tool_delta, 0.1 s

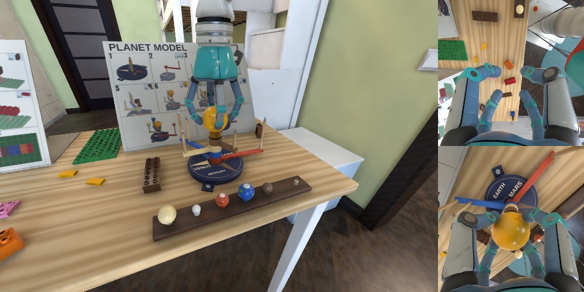R -8 119 312, 0 100 0, 22 0 -98, 46, tips 0 -30 123, 30 0 123, 0 29 123, -30 0 123. L -205 -73 142, 0 100 -1, 91 0 -40, 42, tips 0 27 123, 27 0 123, 0 -28 123, -28 0 123. Base. Head 0 31. Camera 242, 0 51 86, 100 0 0

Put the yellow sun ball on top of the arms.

R500500502500500553486t500514495i480500493m500479492r520500493 L500500500500500500501t500500500i501500500r500500500 B500500500
